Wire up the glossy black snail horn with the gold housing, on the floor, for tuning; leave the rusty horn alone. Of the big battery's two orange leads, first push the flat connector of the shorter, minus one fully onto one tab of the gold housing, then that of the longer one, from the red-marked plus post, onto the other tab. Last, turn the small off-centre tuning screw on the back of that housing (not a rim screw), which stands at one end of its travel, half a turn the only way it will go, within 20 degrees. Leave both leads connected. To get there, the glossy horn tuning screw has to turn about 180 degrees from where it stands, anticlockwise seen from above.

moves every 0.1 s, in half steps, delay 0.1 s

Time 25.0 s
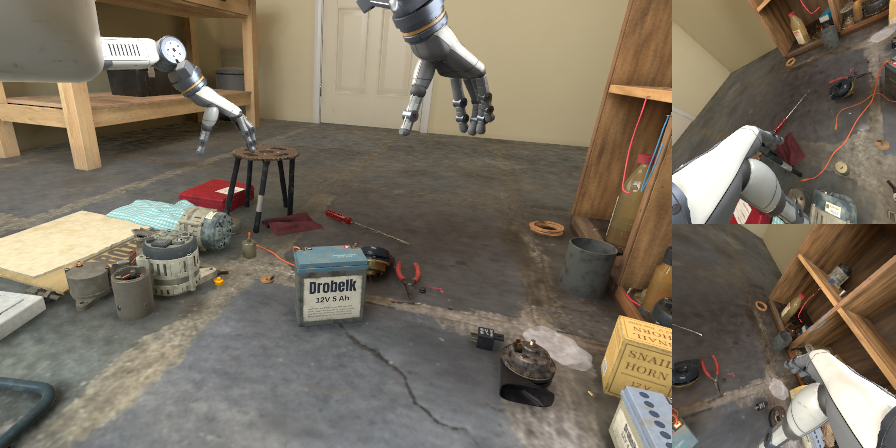C522 R539521405499600500590501544096t515488623i521606624m504606625r487607622l472604602e519467325 L440548480500600499410500456096t515512623i521394624m504394625r487393622l472396602e375498421

hold
R500504500 L500504500
R500516500e500516500 L500516500e500516500
R500526500e500526500 L500524500e500526500
R500522500e500522500 L500520500e499524501
L500508500
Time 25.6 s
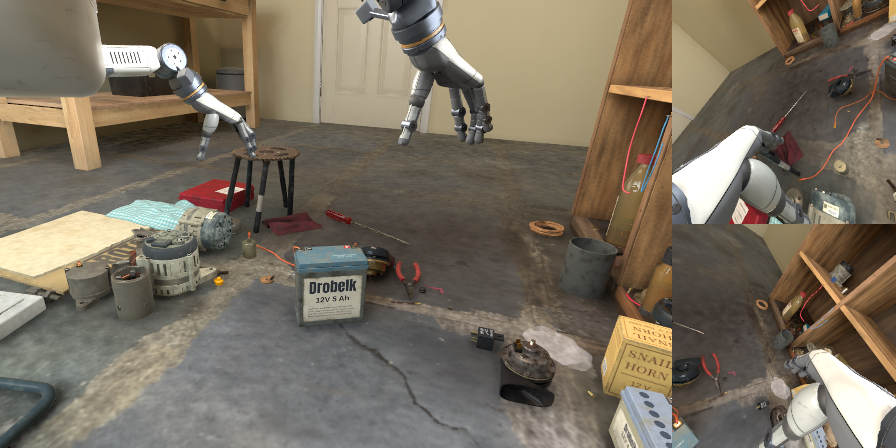C522 R539525405499600500590501544096t515488623i521606624m504606625r487607622l472604602e519470325 L440552480500600499410500456096t515512623i521394624m504394625r487393622l472396602e375501421

L500502500
hold
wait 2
Lm500503500
Li498500500m500520498r500513502l500503502
Li496500500m500547483r501546492l502524507
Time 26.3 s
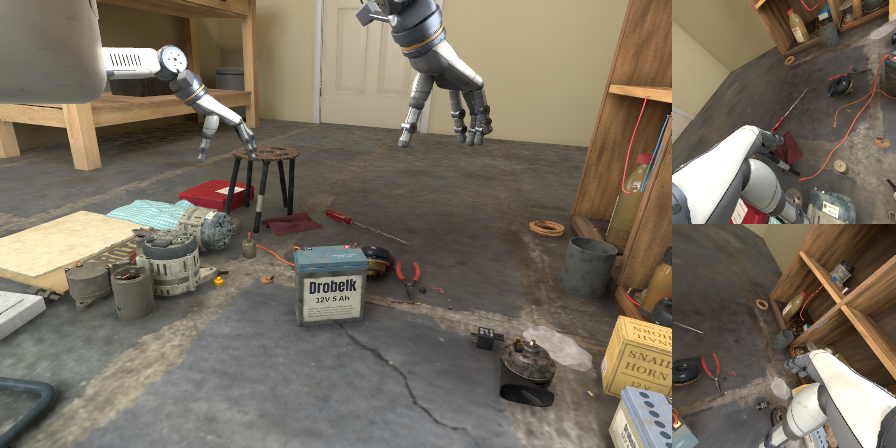C522 R539525405499600500590501544096t515488623i521606624m504606625r487607622l472604602e519471325 L440552480500600499410500456096t515512623i521394624m504396625r487393622l472396602e375502421

Li495500500m502556459r502561468l506556494
Lm502540454r502550450l507561465
Li498500500m502516466r501521456l504539454
Lr501505475l502510464
Ll500500488
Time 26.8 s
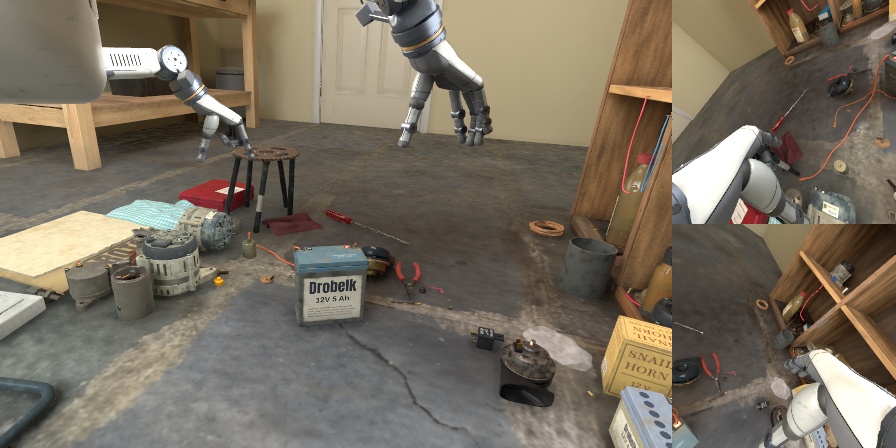C522 R539525405499600500590501544096t515488623i521606624m504606625r487607622l472604602e519471325 L440552480500600499410500456071t515512623i516396624m506456576r489459573l478462569e375502421

Lr501500496l501500498
L527506491500504500500r500500498l501500498
L563512478500510500500l500499497
L582516473500514500500r500500499l500499497
L588516470500514500500
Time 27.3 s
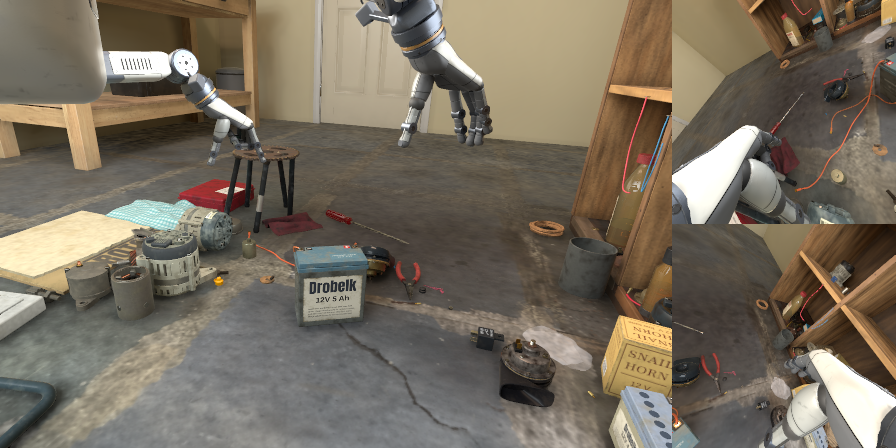C522 R539525405499600500590501544096t515488623i521606624m504606625r487607622l472604602e519471325 L449554477500600499408500461072t515512623i516395624m506456574r490460566l479461561e378503423

L587516469501514499500
L585518470503516500500
L585520470503516500500
L585520470504516499500
L584522469507516499500
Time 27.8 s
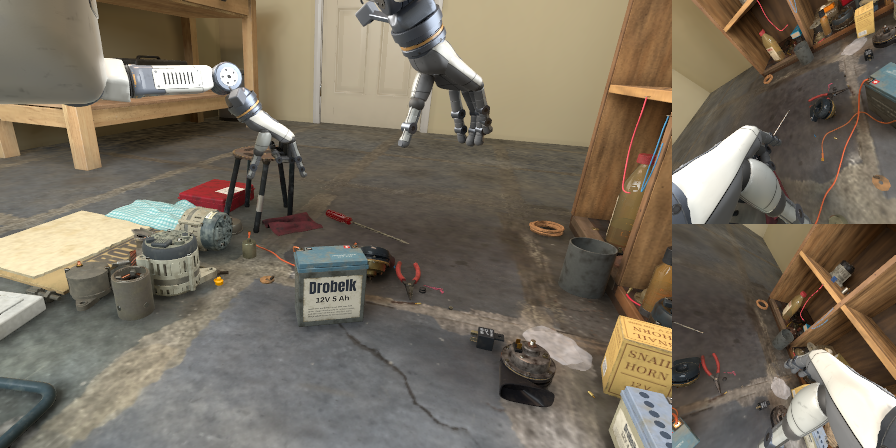C522 R539525405499600500590501544096t515488623i521606624m504606625r487607622l472604602e519471325 L473559469500600501403500475072t515512623i516395624m506456574r490460566l479461560e392508428

L584526469508518500500
L581528469513520499500
L580530470516520499500
L578534469520522500500
L578538469523522500500
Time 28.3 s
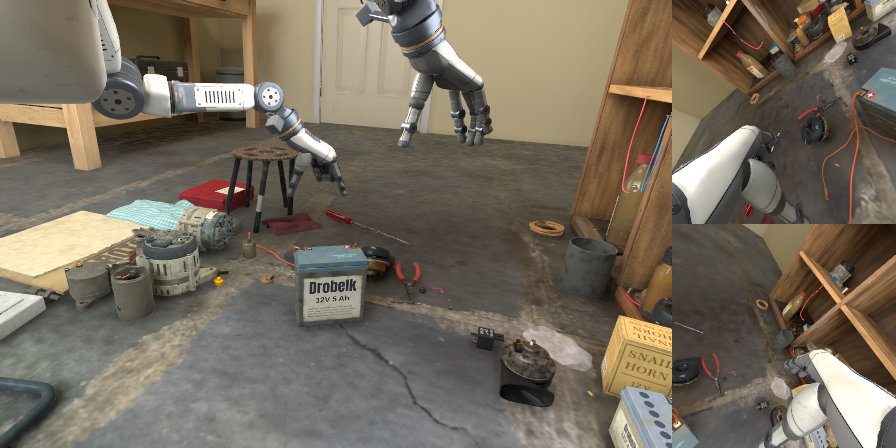C522 R539525405499600500590501544096t515488623i521606624m504606625r487607622l472604602e519471325 L496567461500599512400501493072t515512623i516395624m506456574r490460566l479461560e410513428

L577540470524524499500
L577540470523524498500
L575540469524524499500
L575538469524524499500
L554526478517518497500
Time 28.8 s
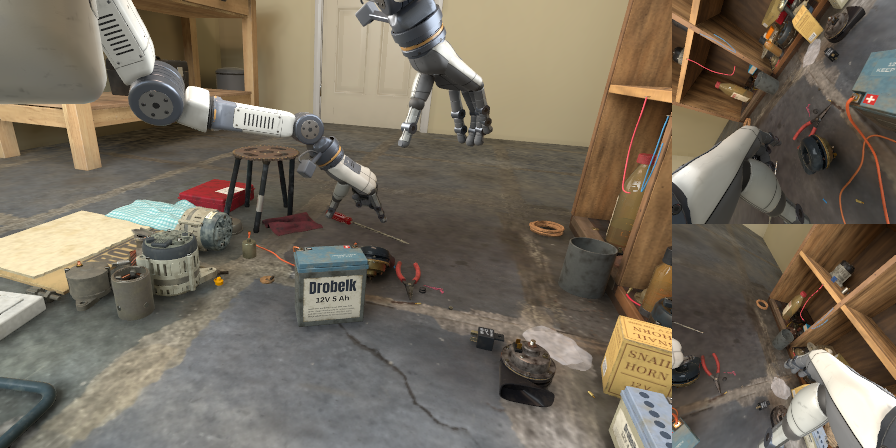C522 R539525405499600500590501544096t515488623i521606624m504606625r487607622l472604602e519471325 L518578453506594533401500516072t515512623i516395624m506456574r490460566l479461560e428514423

L520510492
hold
L499500499500500500500
hold
L500502500
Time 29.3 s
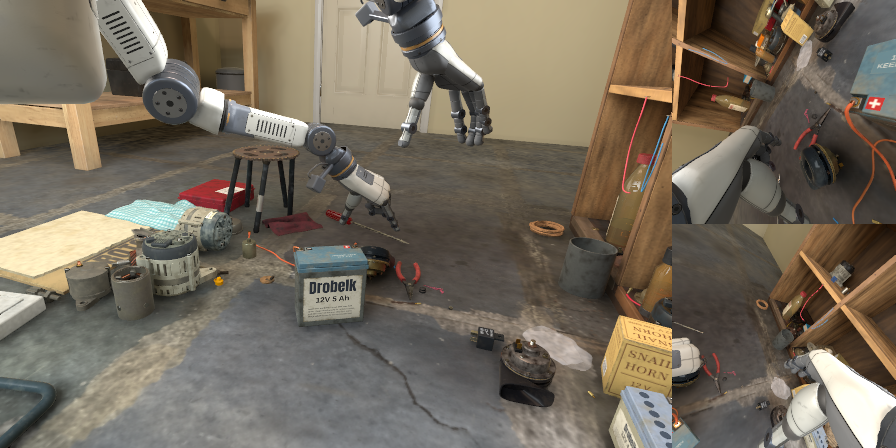C522 R539525405499600500590501544096t515488623i521606624m504606625r487607622l472604602e519471325 L523580451509592538402500522072t515512623i516395624m506456574r490460566l479461560e435513421

L503522497504498499500
L507548493509496497500
L507558490510496499500
L506552494507496499500
L503540497
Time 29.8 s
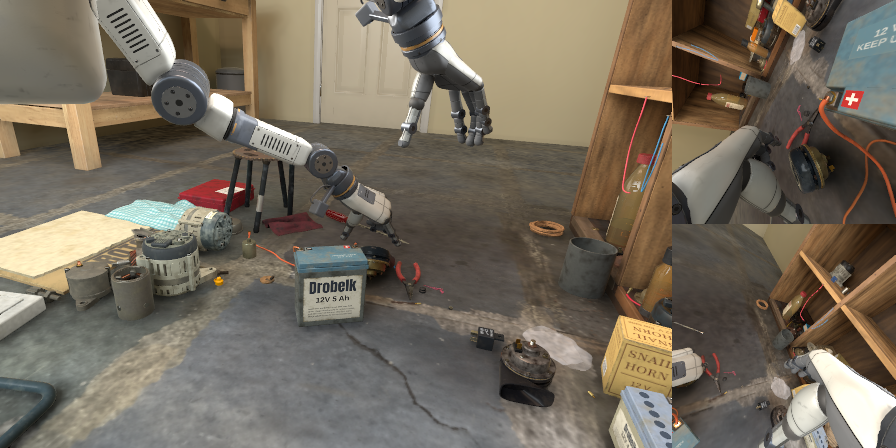C522 R539525405499600500590501544096t515488623i521606624m504606625r487607622l472604602e519471325 L524590449508590543402500519072t515512623i516395624m506456574r490460566l479461560e440513418

L502532493500502500500
L502526493
L497516506501498499500
hold
hold
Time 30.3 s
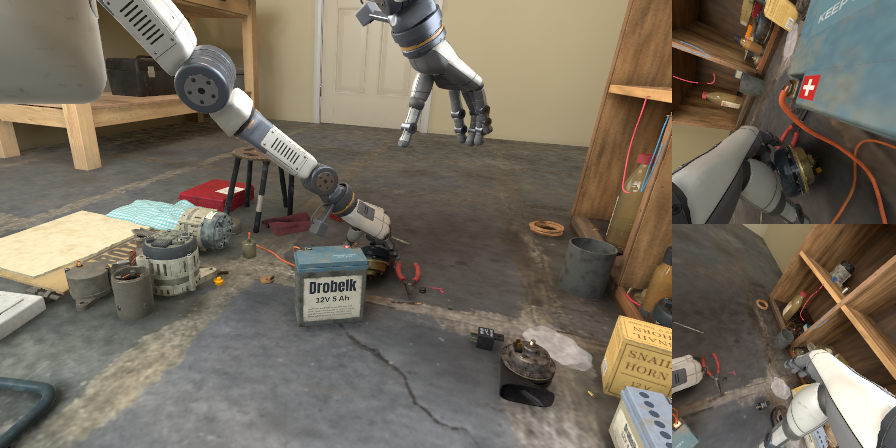C522 R539525405499600500590501544096t515488623i521606624m504606625r487607622l472604602e519471325 L524596449509589545402500519072t515512623i516395624m506456574r490460566l479461560e451507416

hold
Lt500499500i500501500
Lt500495501i500504501
Lt500496501
Lt500491501i500509501
hold
Lt500494500i499507500
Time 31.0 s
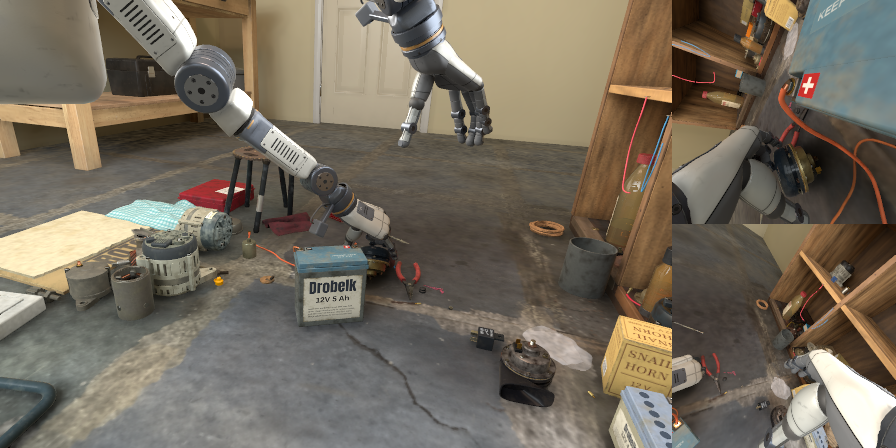C522 R539525405499600500590501544096t515488623i521606624m504606625r487607622l472604602e519471325 L524596449509589545402500519064t515507624i516400625m506456574r490460566l479461560e451507416

Lt500495500i499500500
Lt500495500
Lt500494500
Lt499495500
Lt499495500i500501500
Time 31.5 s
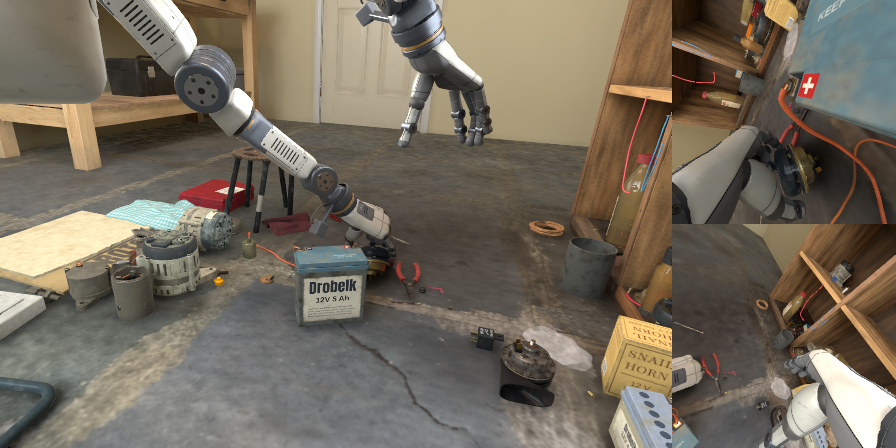C522 R539525405499600500590501544096t515488623i521606624m504606625r487607622l472604602e519471325 L524596449509589545402500519052t515496624i515403625m506456574r490460566l479461560e451507416

Lt500495500
Lt500496500
Lt500496500
Lt500496500
Lt500496500
hold
Lt501500500i500503501
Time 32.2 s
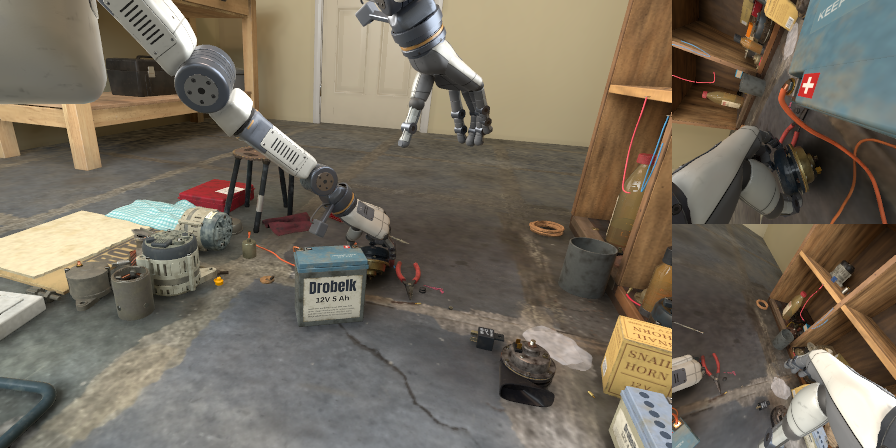C522 R539525405499600500590501544096t515488623i521606624m504606625r487607622l472604602e519471325 L524596449509589545402500519044t515489624i515404625m506456574r490460566l479461560e451507416

Lt501482498i501522501m500500498r500500498l500500498
Lt503466492i503540497m500500497r500500497
Lt504455486i504549492m500500497r500500497l501500497
Lm500500497r500500497
L499502501t504455485i504548491m500500497r500500497l501499497
Lm500500497r500500497
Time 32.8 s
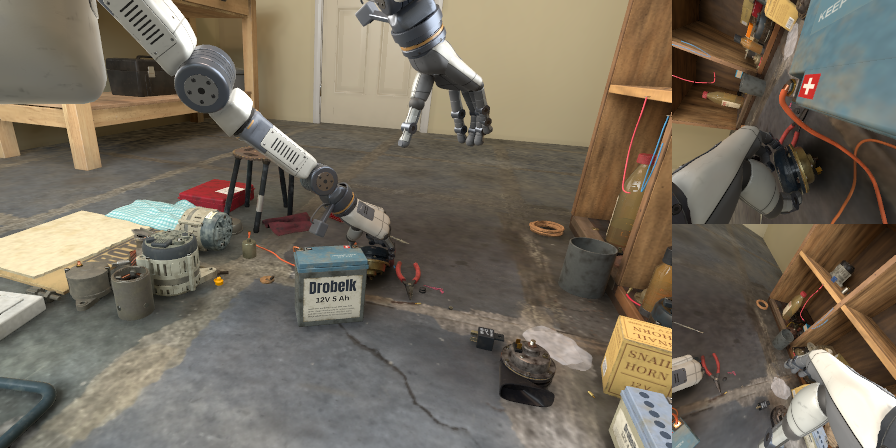C522 R539525405499600500590501544096t515488623i521606624m504606625r487607622l472604602e519471325 L524596449509589545402500519040t515486624i515407626m506456571r490460563l479461557e451507416

Lm500500497r500500497l500500498
Lm500500497r500499497l500500498
L502498493499502501500
L500488494t504457486m500500497r500499498l500499498
L497480497500500500500
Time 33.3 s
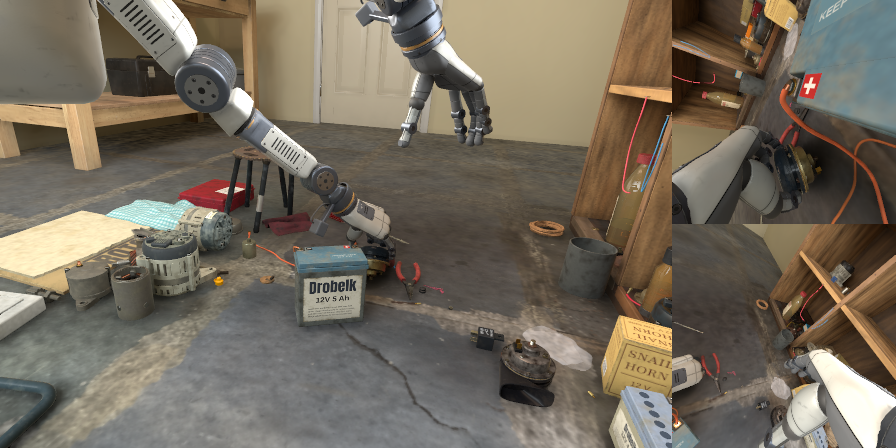C522 R539525405499600500590501544096t515488623i521606624m504606625r487607622l472604602e519471325 L524596449509589544402500519039t514486624i515406625m506456566r490459558l479460553e450508416

L499472501
L501468499m500499498r499499499l500499499
L499466496
L499464493
L499472496r500499499
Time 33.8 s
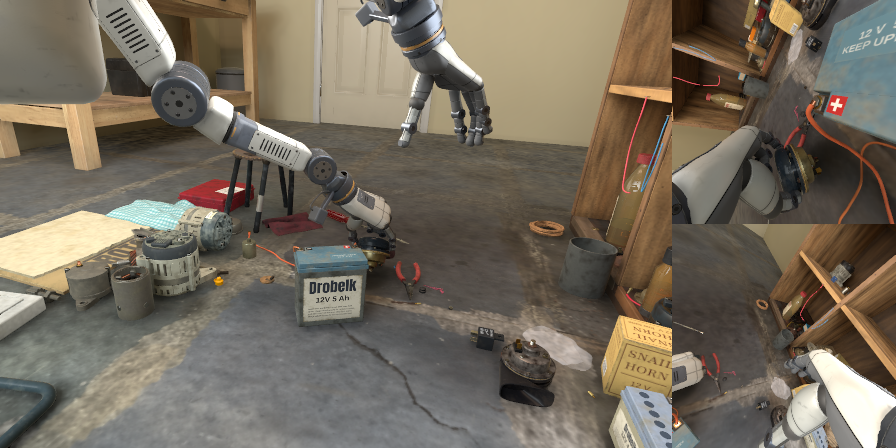C522 R539525405499600500590501544096t515488623i521606624m504606625r487607622l472604602e519471325 L524589448508589544402500519040t515486624i516407626m506455563r490458557l478459552e440514416

L501486499501500499500
hold
L501498499
hold
L484486501494494500500
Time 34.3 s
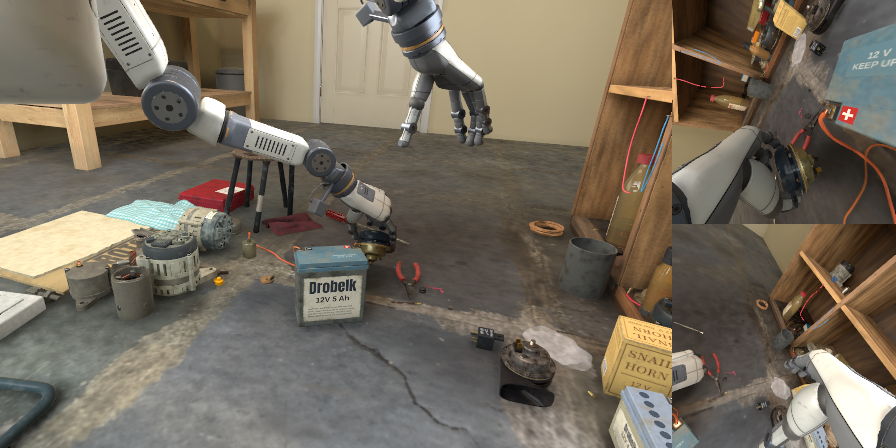C522 R539525405499600500590501544096t515488623i521606624m504606625r487607622l472604602e519471325 L523586447509589545402500519040t515486624i516407626m506455563r490457556l478458551e437515415

L453464504483484503500
L431452503476478501500
L425452503473476501500
L431460500473476501500
L436468498473476498500
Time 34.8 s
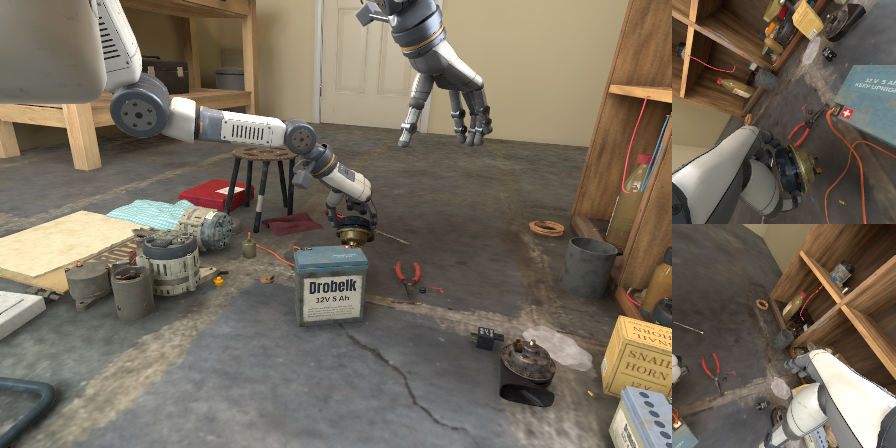C522 R539525405499600500590501544096t515488623i521606624m504606625r487607622l472604602e519471325 L510577448502595531400501505040t515486624i516407626m506455563r490457556l478458551e423518416

L445482492473476495500
L451492489475476494500
L454498487475476494500
L455500485475476494500
L455500485473476493500t505457485l500500499
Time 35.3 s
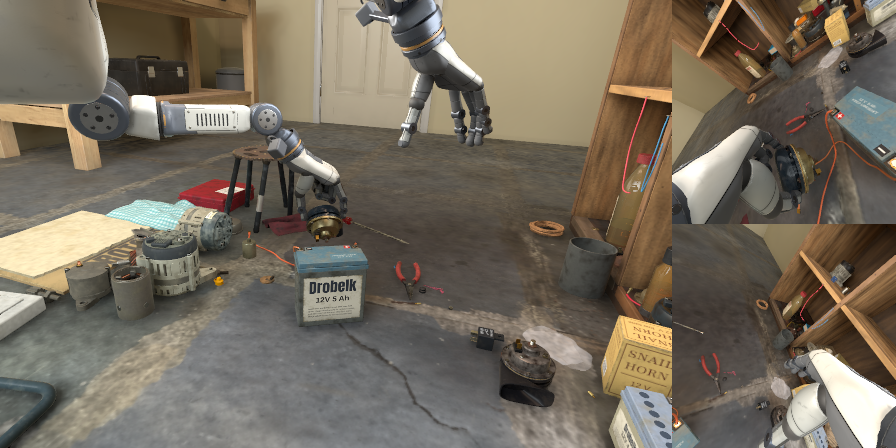C522 R539525405499600500590501544096t515488623i521606624m504606625r487607622l472604602e519471325 L495573445502600507402504481040t515486624i516407626m506455563r490457556l478458551e408520413

L454500484473476493500
L455500482475476491500
L456500481475476491500
L459502481476476490500
L459504478478476488500
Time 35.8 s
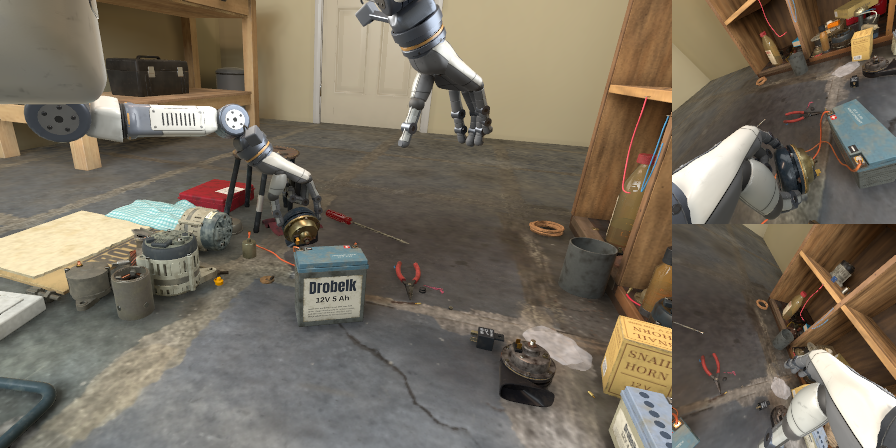C522 R539525405499600500590501544096t515488623i521606624m504606625r487607622l472604602e519471325 L483573439511598484409503458040t515485624i516406625m506455563r490457556l478458551e397519406

L462504475479478487500
L465504473478478486500e459488467
L466506471479476484500e455482474
L468506467480476483500e457480472
L469506466480476483500e459478473
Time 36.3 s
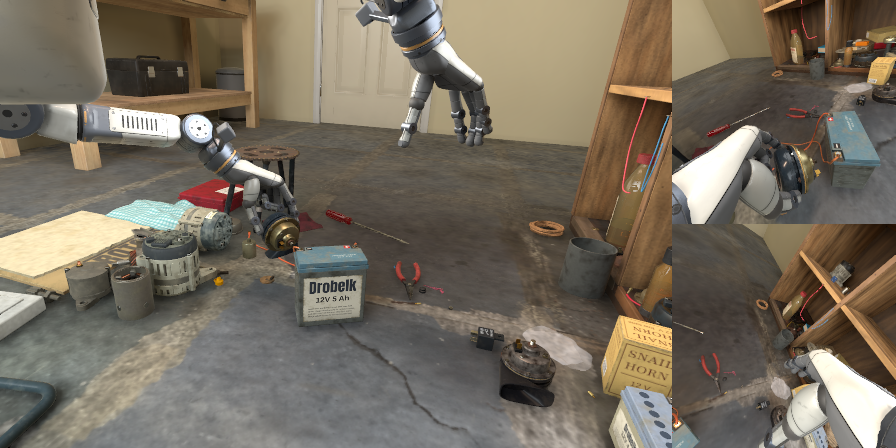C522 R539525405499600500590501544096t515488623i521606624m504606625r487607622l472604602e519471325 L473574432529590469422504438040t515486624i516406625m506455563r490457556l478458551e385516396

L471508464480476483500e459476478
L472508463482476481500e459474487
L472508463482476481500e460472494
L481506463483478480500t506457486e460468528
L485510464486478483500e463464586
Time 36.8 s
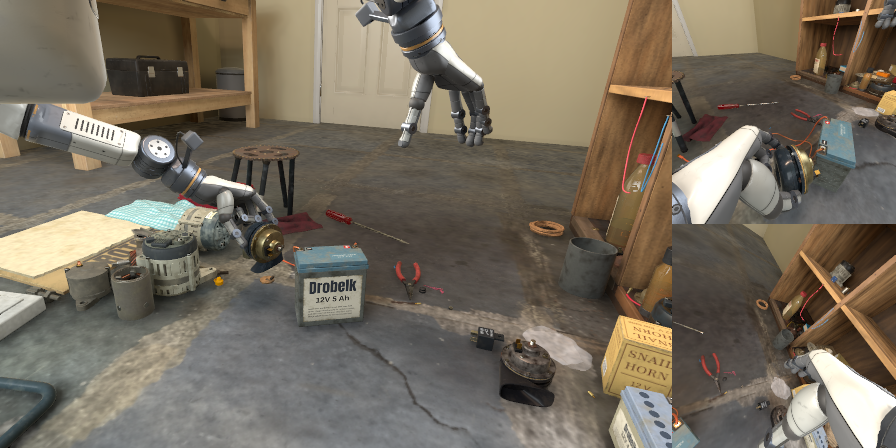C522 R539525405499600500590501544096t515488623i521606624m504606625r487607622l472604602e519471325 L466576422552577463440503420040t515486624i515406625m506455563r490457556l478458551e374509391

L479518464485478484500e480466614
L479524462486476483500e505488576
L495518452486478474500e521514519
L506524446486478474500e533532479
L514530439488478473500e543542461
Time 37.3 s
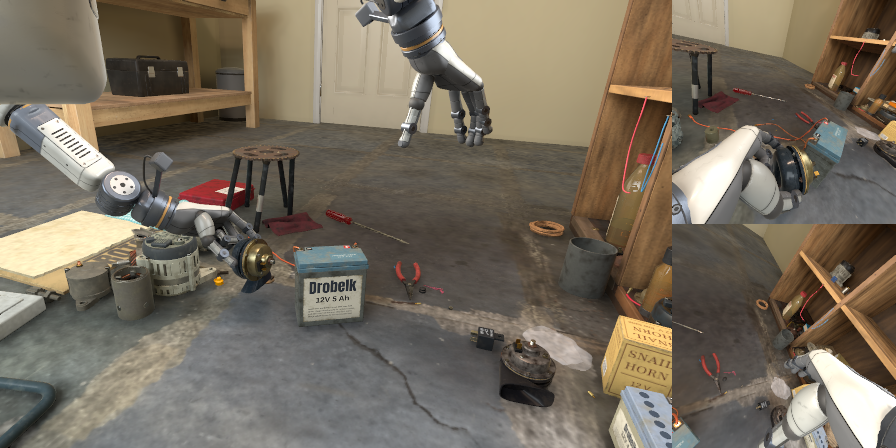C522 R539525405499600500590501544096t515488623i521606624m504606625r487607622l472604602e519471325 L462581411572562468458501409040t516486624i515407625m506455563r490457556l478458551e371505408

L516532439491478473500e555548450
L516528445490480476500e556542449
L512516466493488484500e536524468
Le510508490
hold
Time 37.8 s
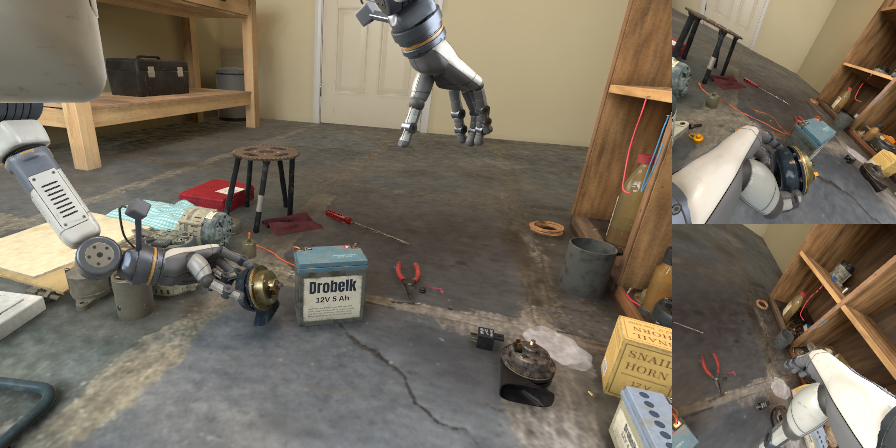C522 R539525405499600500590501544096t515488623i521606624m504606625r487607622l472604602e519471325 L467588397588542478475500403040t516486624i515407625m506455563r490457556l478458551e384515397

L499498501
hold
hold
L506504494
L514514483
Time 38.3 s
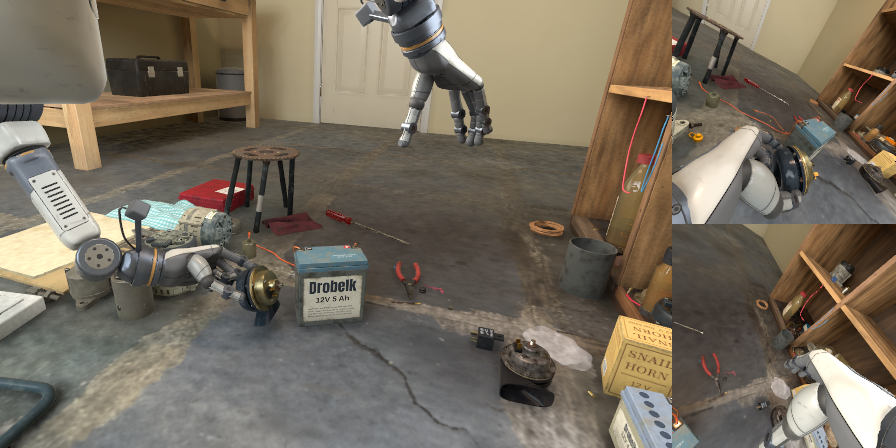C522 R539525405499600500590501544096t515488623i521606624m504606625r487607622l472604602e519471325 L467588397588542478475500403040t516486624i515407625m506455563r490457556l478458551e384515397

L520520478500502500500
L517522480
L506518489501502501500
L493514498
L483510505501500504500
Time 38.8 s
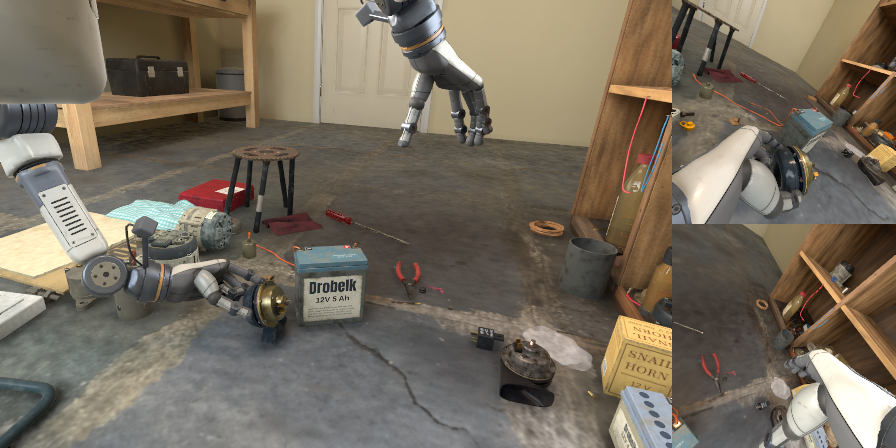C522 R539525405499600500590501544096t515488623i521606624m504606625r487607622l472604602e519471325 L470593392587543477474500403040t516486624i515407625m506455563r490457556l478458551e390518394

L479508507503500509500t504457486
L473508507503500511500
L473510507503500511500
L476514507503500511500
L477516505503500514500
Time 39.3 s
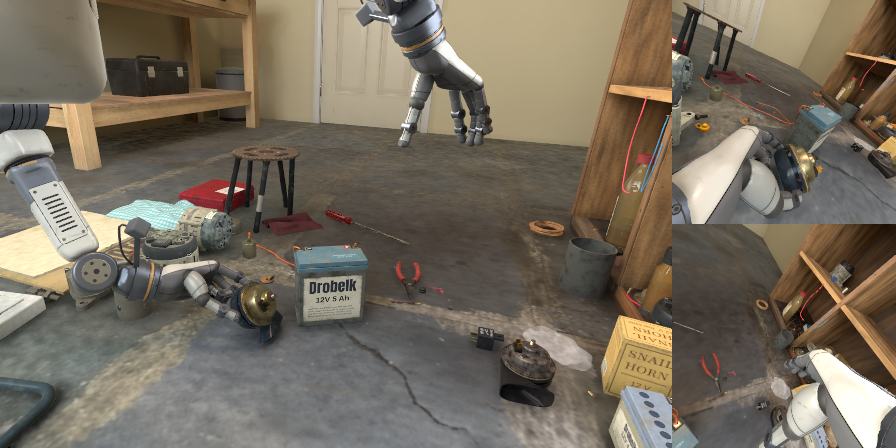C522 R539525405499600500590501544096t515488623i521606624m504606625r487607622l472604602e519471325 L465595394584549478474500403040t517486624i516407625m506455563r490457556l478458551e387517394

L480518505504500518500
L482520504505500520500t501457486
L484520504507500521500
L486522503507500521500
L489522503505500523500
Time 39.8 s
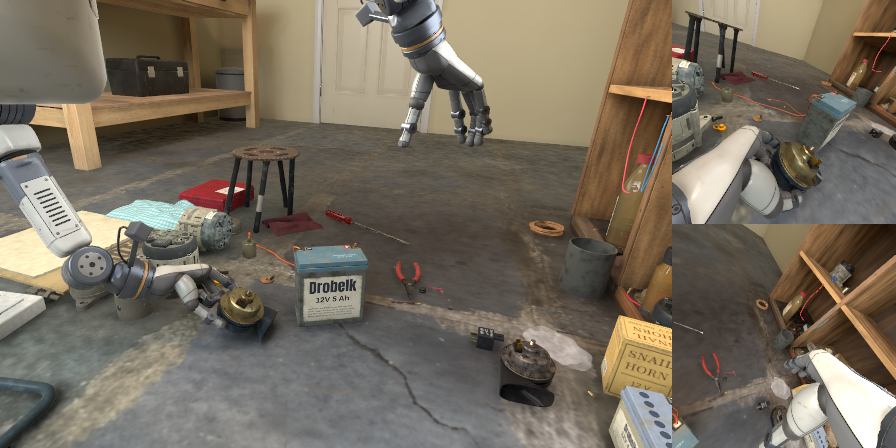C522 R539525405499600500590501544096t515488623i521606624m504606625r487607622l472604602e519471325 L459600395575563480474500403040t516486624i516407625m506455563r490457556l478458551e383515392

L491522503507500524500
L494516503504500518500
L497508503
hold
hold
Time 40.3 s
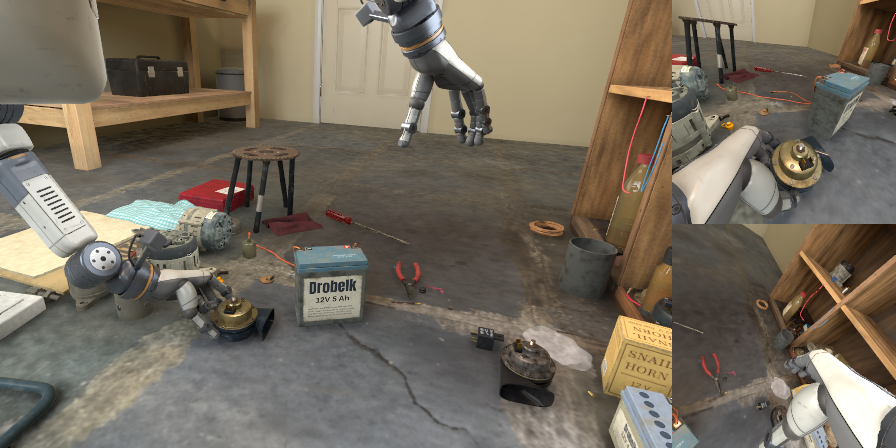C522 R539525405499600500590501544096t515488623i521606624m504606625r487607622l472604602e519471325 L456605396564575482474499403037t514484624i516409626m506455563r490457556l478458551e383515388

L500500500t505462488i503542493
Lt504465491i502537496
Lt503480498i501524500m500500502r500500501
Lt502496502i500505502m500501505r500500503l501501501
Lt500516501i500492500m500499507r500501503l501501503
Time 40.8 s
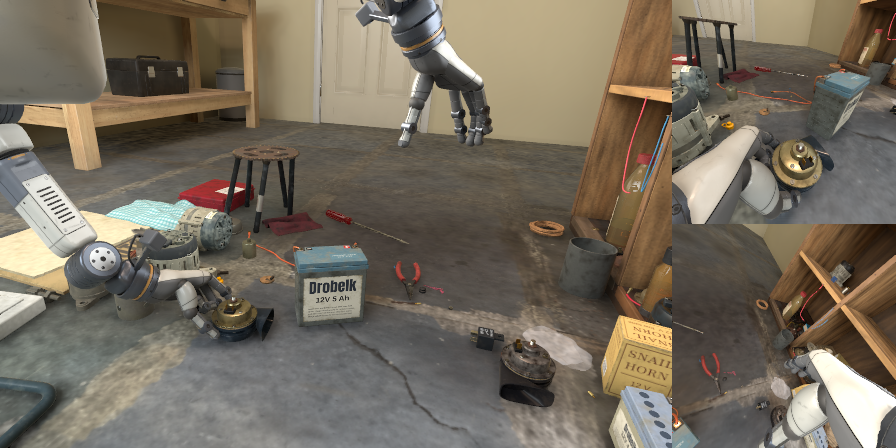C522 R539525405499600500590501544096t515488623i521606624m504606625r487607622l472604602e519471325 L456605396564575482474499403038t515485625i515409626m506455563r490457556l478458551e383515388

Lt499522499i500486498m500501509r500501505l500501505
Lt500520498m500501507r500501504l500502505
Lt500515497i500492498l500501503
Lr500500502
Lr500500502l501500502
